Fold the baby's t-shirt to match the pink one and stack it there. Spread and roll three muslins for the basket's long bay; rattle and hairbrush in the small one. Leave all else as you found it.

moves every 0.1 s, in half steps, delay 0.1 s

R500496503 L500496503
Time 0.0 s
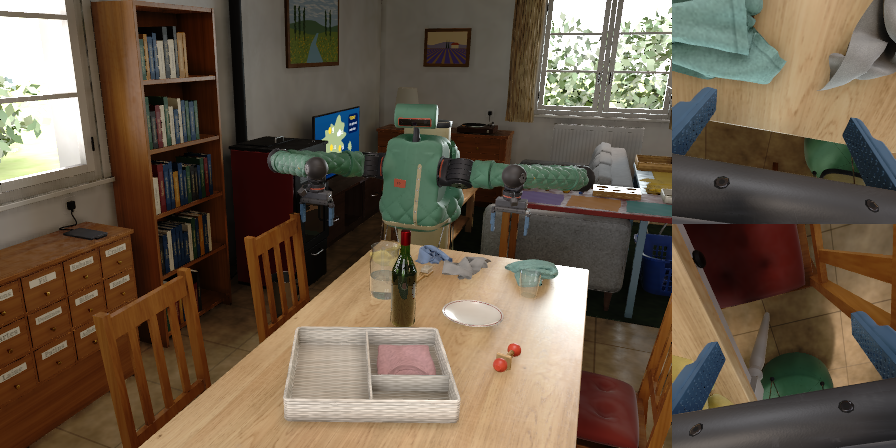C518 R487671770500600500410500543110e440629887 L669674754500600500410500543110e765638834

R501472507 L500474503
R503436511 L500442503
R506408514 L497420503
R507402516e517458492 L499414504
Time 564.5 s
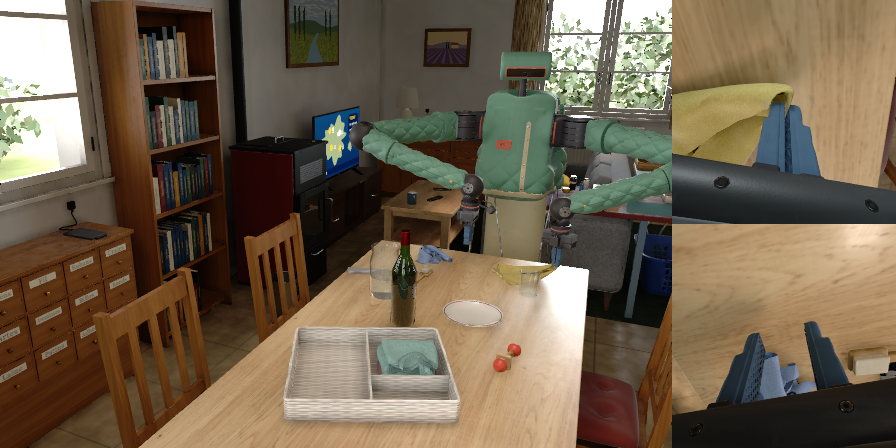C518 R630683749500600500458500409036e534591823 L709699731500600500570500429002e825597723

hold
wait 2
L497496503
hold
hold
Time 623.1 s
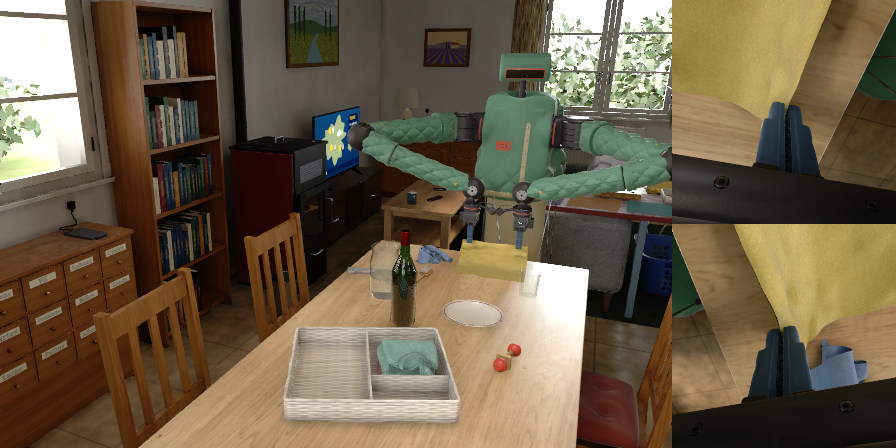C518 R639693776500600500463500407002e532592826 L682693759500600500538500593002e791598710

R528552568e508544492 L528552568
R518532544e504530496 L518532544
R506510517e500510500
L500500503
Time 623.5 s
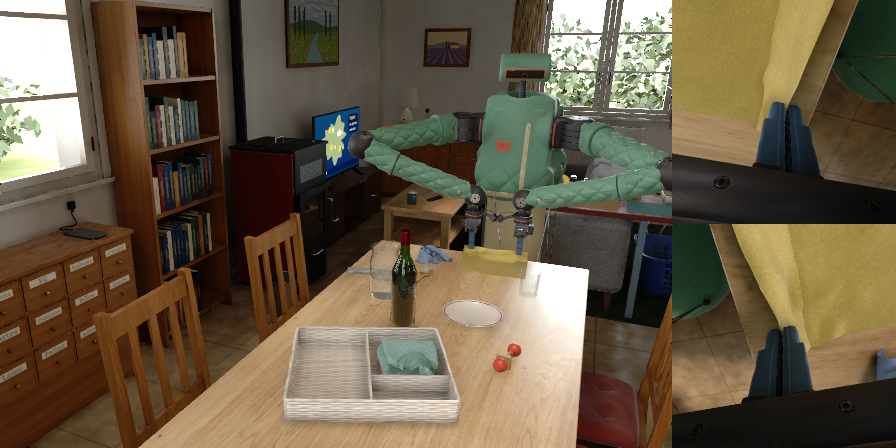C518 R643702787500600500463500407002e533601825 L687702770500600500538500593002e789606710

hold
hold
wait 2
L500496500
hold
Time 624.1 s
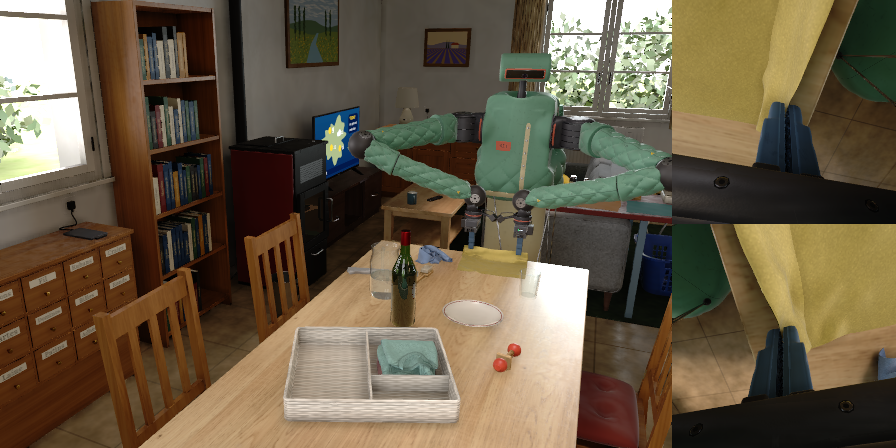C518 R643702787500600500463500407002e533600825 L686702770500600500538500593002e789606710

hold
hold
R500502503513500496500 L503502503513500496500
R501506504527500490500 L501506504527500490500
R501506501534500486500 L500508503534500486500
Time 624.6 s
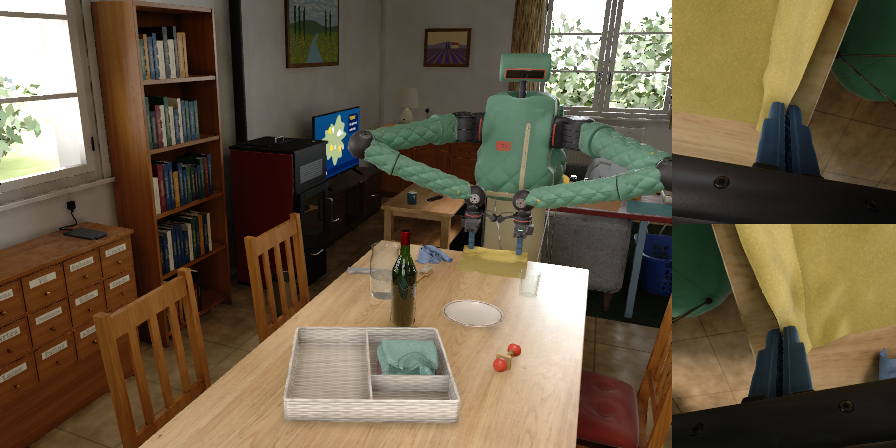C518 R643702787501600503463503407002e533600825 L687702770501600503538497593002e789606710

R501504501534500486500 L500506500534500486500
R500502497533500487500 L500502497533500487500
R499500496533500487500 L499500496533500487500
R497500494533500487500 L499498496533500487500
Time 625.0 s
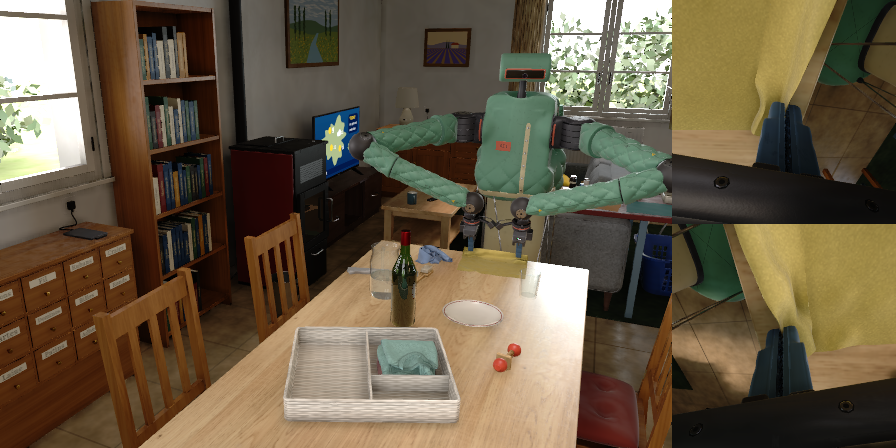C518 R643704787510596525464527411002e534602824 L686704769510596525536473589002e790608710

R499500493533500487500e513520484 L497498494531500486500e486518497
R497500492533500487500 L494500492531500486500
R496500490533500487500 L496502490533500487500
R496502490533502487500 L496502490533500487500
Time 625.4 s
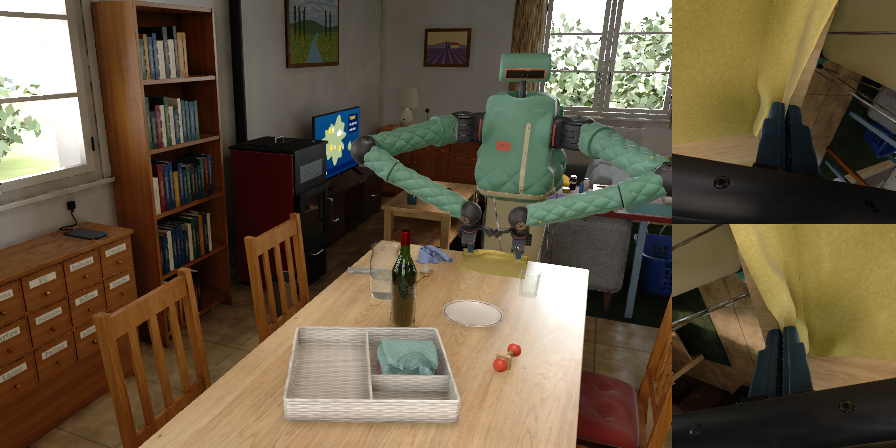C518 R642704785520585550468553422002e536606821 L686704767520585549532447579002e788611710

R497500489531500486500 L494500489531500489500e475528500
R496502487530500487500 L494502489530500487500e469530500
R494506489527500490500 L496506490525500489500e473532501
R494506489525500492500 L494506489527500490500e472536503
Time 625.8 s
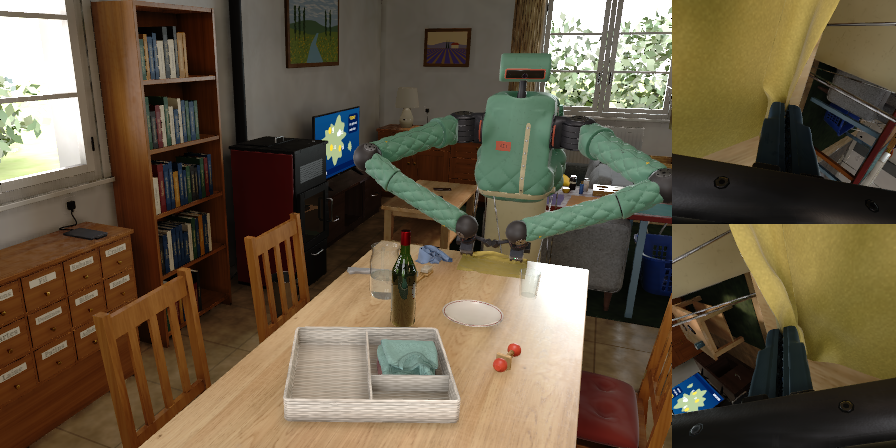C518 R642705783527570566474571435002e539613818 L685705765526571566527429565002e784617711

R494506489524500490500 L496506487524500490500e469534503
R496506487520500492500 L496506487520500492500e470526501
R496506487514500494500 L496506487514500494500e473524501
R497502492507500496500 L496502493508500497500
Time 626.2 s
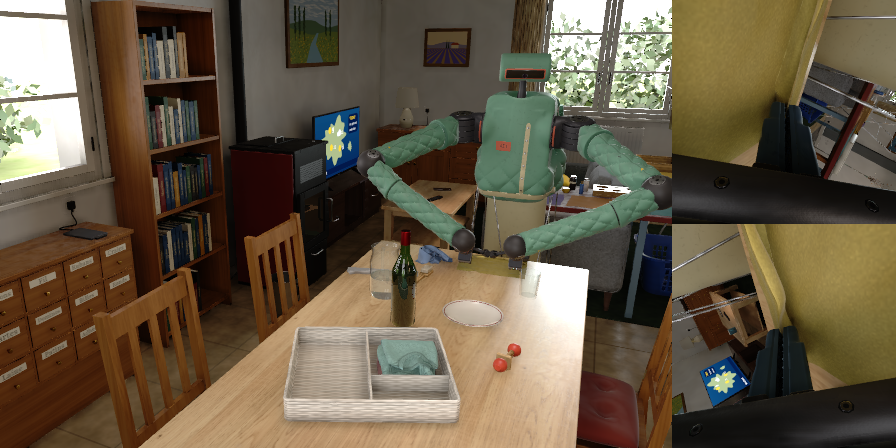C518 R640707779532555578479584449002e542619815 L683707762531555577521416551002e780623711

R499498499
hold
L501498501
hold
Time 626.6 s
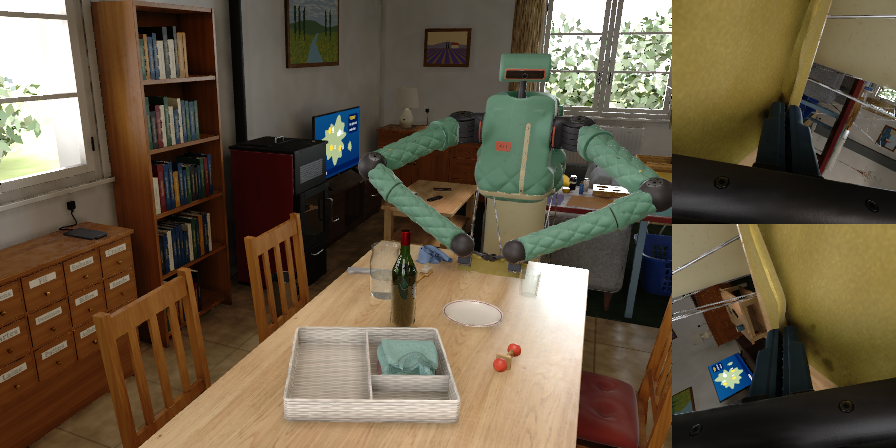C518 R640707778533550580482587453002e543620814 L683707760532550580519413546002e779624711

hold
hold
R499500501 L501500501
hold
hold
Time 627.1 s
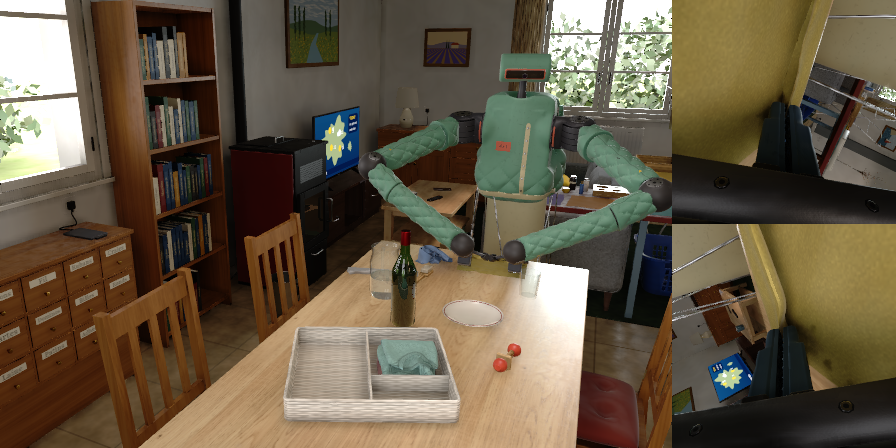C518 R639707778533550580481587453002e543620814 L683708760532550580519413546002e779624711

hold
R501498501
R501496501501500501510 L500496503499500499510
R501494504501500501506 L500494503499500499506
R501492504500500500511 L501492504500500500511
R501494504e506498492 L501494504
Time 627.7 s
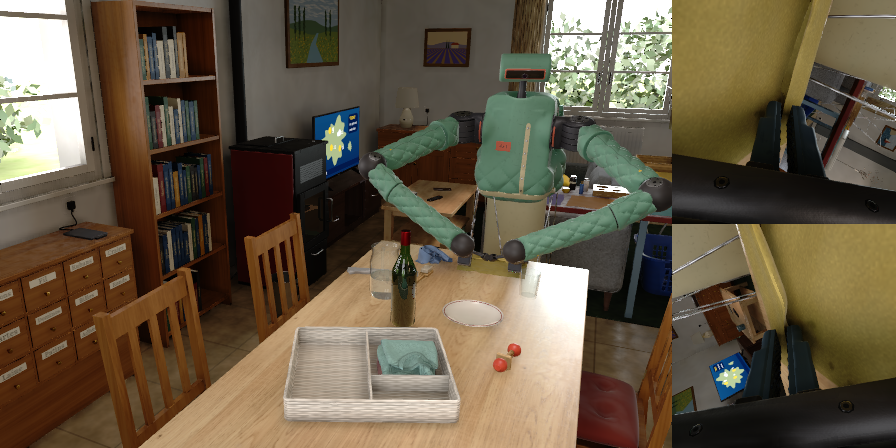C518 R640707778533550580481587454011e544620814 L683707760533550580519413547011e779624711

R499492499500500500512 L500492500500500500507
R496490490 L496492490
R493492482494500503504 L493494482496500501504
R492490480487500504500 L490490479489500506500
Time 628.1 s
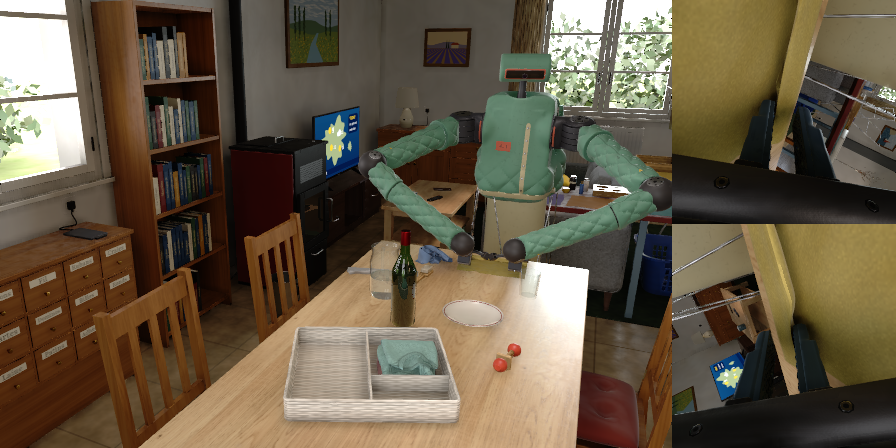C518 R639706777533550580481587454018e544619813 L682706760532550580519413546018e779624711

R493490484482500507500 L493490484482500507500
R499490496477500508500 L499490496477500508500
R501490504475500511504 L501490504475500511504e507472496
R503490506472500511500 L503490506472500511500
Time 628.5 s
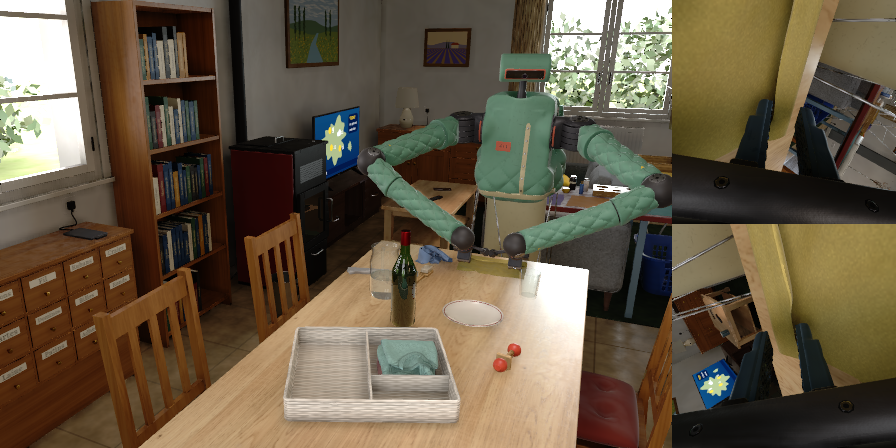C518 R638705774531558575478581446022e542615814 L681705756530558575522419554022e780620711

R501490504473500510500e492472506 L501490504473500510500
R500490503475500511500e492472506 L501490504473500510500
R500490503475500511504e493478507 L500490503475500511504
R501490504473500510500e492476508 L500490503475500511500
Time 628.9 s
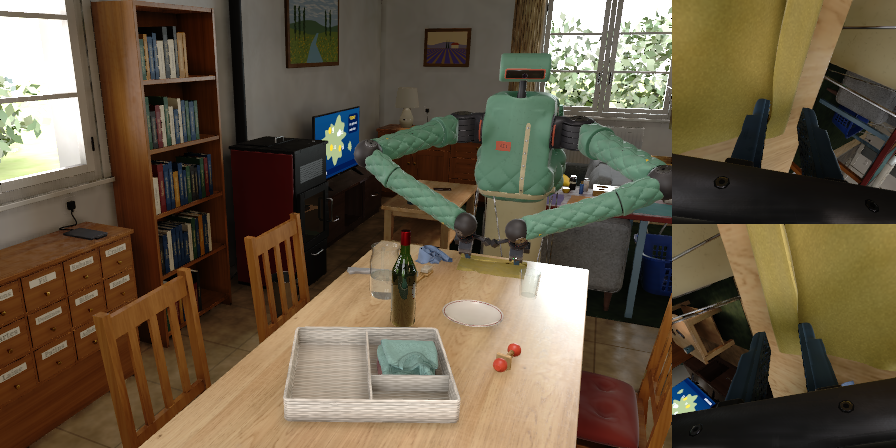C518 R638703774525574562472567431026e539608817 L681703757525574562528433569026e784612710

R501492507473500510500 L501492507472500511500
R504498513472500511500 L504496513472500511500
R507500516470500513500 L507498516472500511500
R507502518470500513500 L508502517469500511500
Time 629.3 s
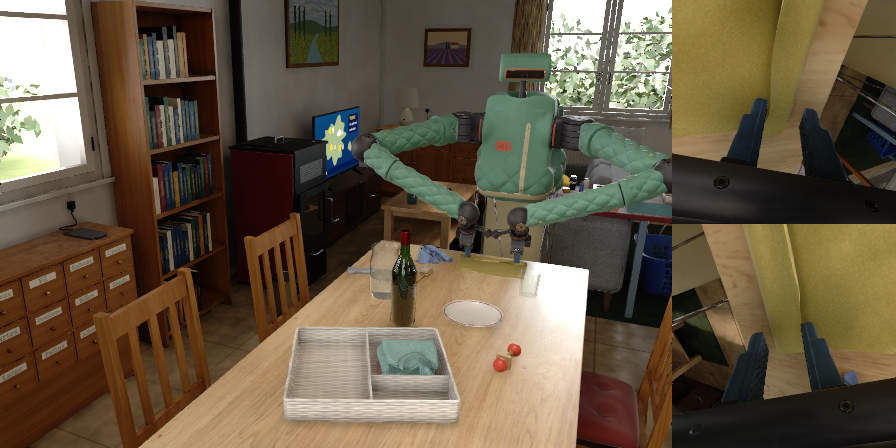C518 R638702775519587546467550420030e536602820 L682702758518587546533450580030e787607710

R504500516472500511503 L507502516469500511503e501486499
R504500516472500511500 L506500517472500511500e499488499
R507500516470500513500 L506500517472500511500e499492499
R508500517470500513500 L507500516470500513500e497496500
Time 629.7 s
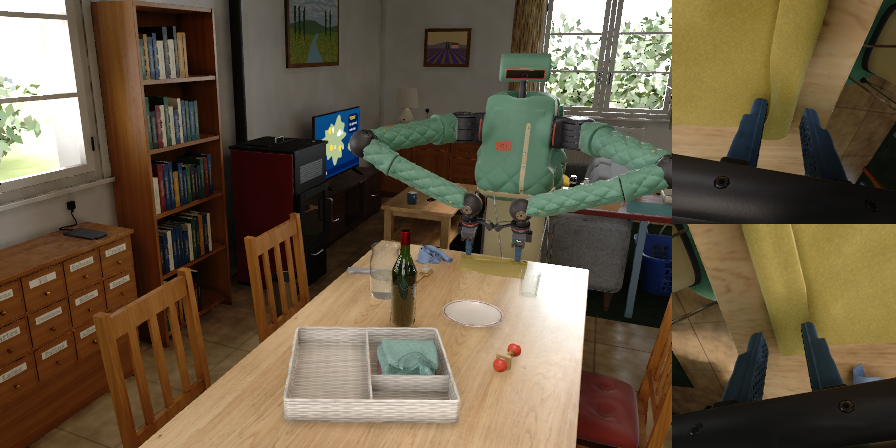C518 R640703779510597524463526410033e534599823 L683703761510597523536475590032e789604710

R507498516469500511500 L507498516470500513500
R507498516470500513500e499498499 L507498516472500511500
R506498514477500508500 L504498513476500510500
R504498507490500504500 L501498507
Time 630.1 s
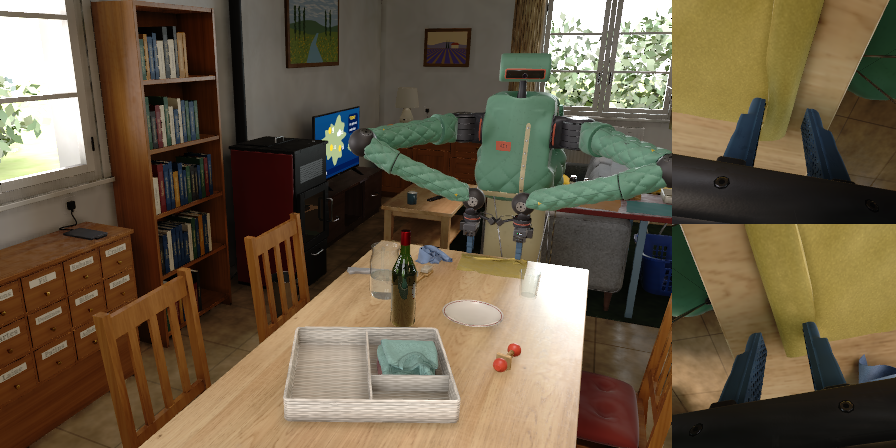C518 R641703782500600501462501407033e534598823 L684703764501600502537498593033e788603710

hold
hold
hold
hold
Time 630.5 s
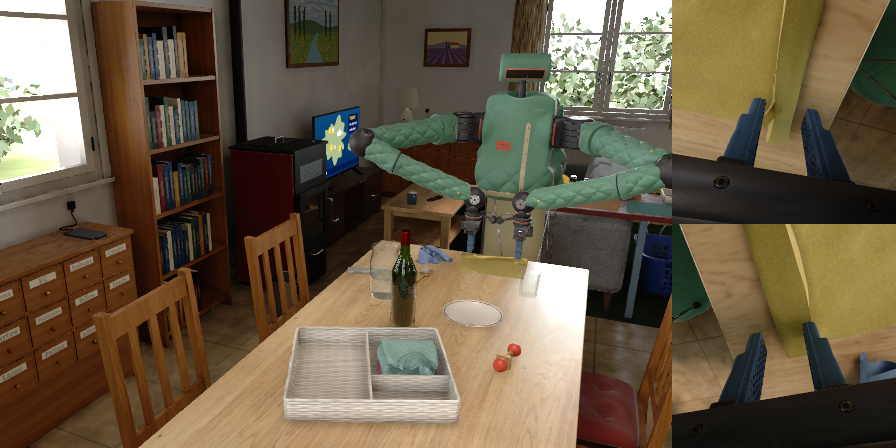C518 R641703782498600497462497408033e534598823 L685703765498600497537503593033e788604710

R500496503
hold
hold
hold
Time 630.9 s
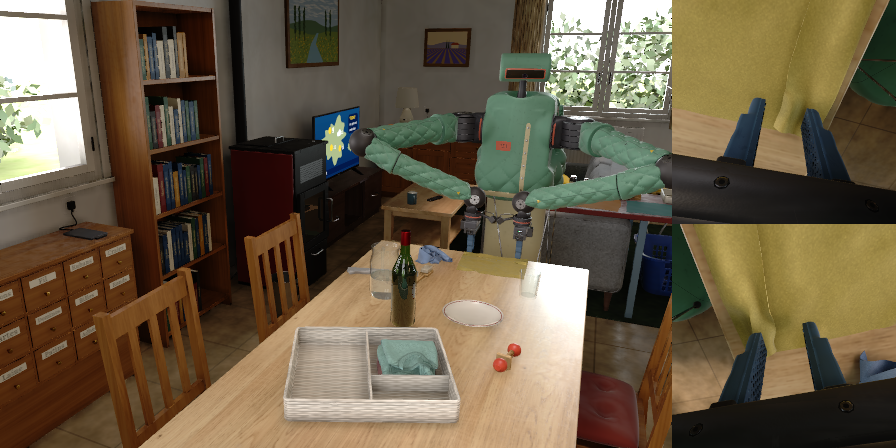C518 R641703783498600497462497408033e534598823 L685703765498600497537503593033e788604710

R516512538500500500492 L514512534500500500492
R528524571 L525524562
R523530557 L521528552
R510526521 L507524518
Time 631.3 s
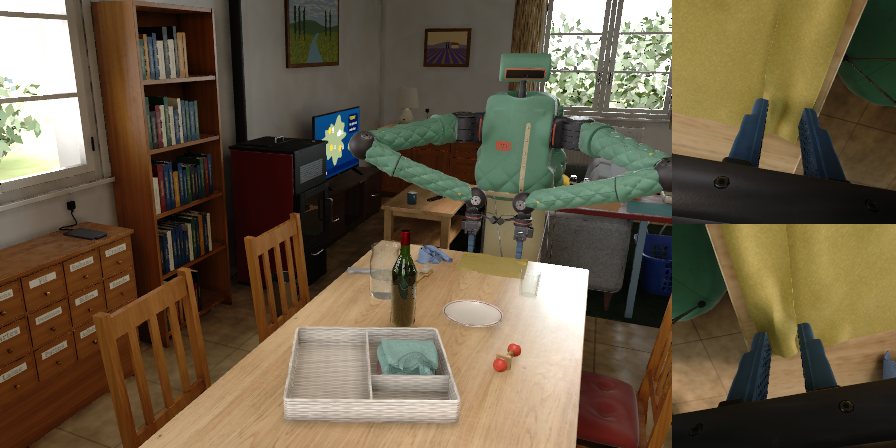C518 R643705788499600497462497408024e534602823 L686705769499600497537503593028e787608710

R503520503e501510496 L503520503501500499500
R500514500500500500497e500504497 L500514500501500499497
R499506499e501500499 L500506500e494498497
R499500499500500500496 L500502500500500500496
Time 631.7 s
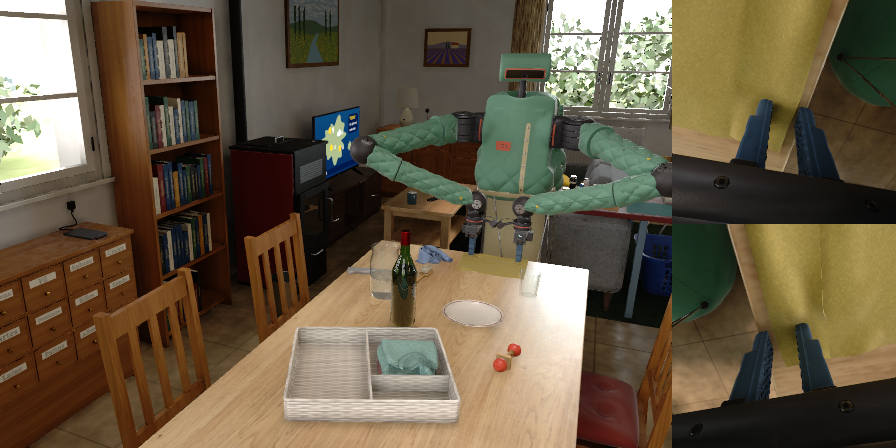C518 R645710792499600497462497408022e535605823 L688710773499600498537503593021e787611710

R499500499 L499502499
R499500499500500500496 L500502497500500500497
R497500497 L499502496
R499500496500500500496 L499502496500500500496
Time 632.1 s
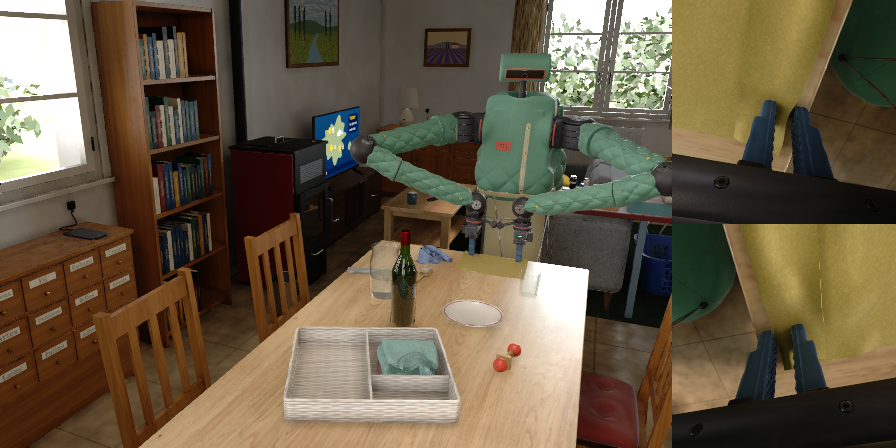C518 R645710792499600497462497408015e535605822 L688710773499600497537503593015e786611710

hold
R499500499500500500496 L499502499500500500497
R499500499 L500502497
R499500499500500500497 L500502497500500500497
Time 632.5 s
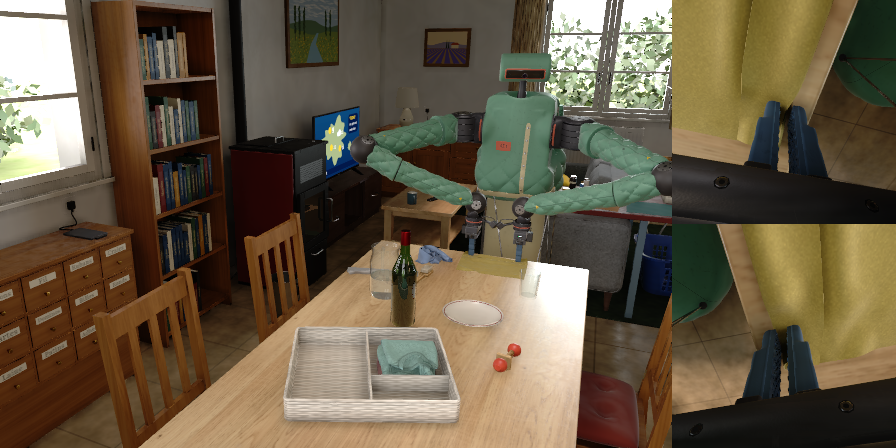C518 R645710791499600497462497408008e535605822 L688710772499600497537503593009e786610710

R499500499 L500500497
R499500499 L500500497
R499500499 L500502497
R499500499 L499500499
